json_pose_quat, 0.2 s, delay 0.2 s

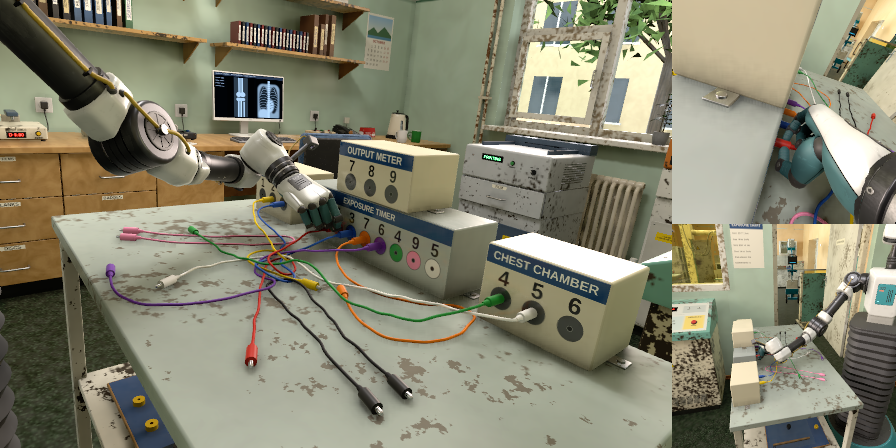R 417 -610 836, 8 -44 -90, -78 -59 22, 1, tips 16 35 106, 18 58 108, 6 45 63, -10 44 56, -22 42 51. Base. Camera -474 -660 1109, 96 5 -27, 7 -99 8
{"arm": {"position": [0.417, -0.610, 0.836], "rotation": [0.185, 0.880, -0.416, 0.132], "gripper": 0.001, "thumb": [0.016, 0.035, 0.106], "index": [0.018, 0.058, 0.108], "middle": [0.006, 0.045, 0.063], "ring": [-0.010, 0.044, 0.056], "little": [-0.022, 0.042, 0.051]}, "base": [0.000, 0.000, 0.000]}

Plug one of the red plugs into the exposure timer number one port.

{"arm": {"position": [0.417, -0.610, 0.835], "rotation": [0.185, 0.881, -0.416, 0.133], "gripper": 0.014, "thumb": [0.017, 0.027, 0.106], "index": [0.017, 0.067, 0.107], "middle": [0.006, 0.045, 0.069], "ring": [-0.010, 0.043, 0.059], "little": [-0.022, 0.041, 0.054]}}
